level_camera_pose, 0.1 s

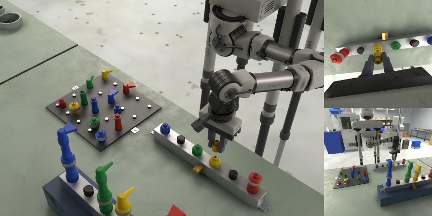R 159 849 767, 1 100 0, -78 1 62, 24. Base. Camera 966, 0 67 74, 100 0 0
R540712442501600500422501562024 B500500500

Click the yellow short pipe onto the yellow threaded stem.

R540718442501600500422501563001
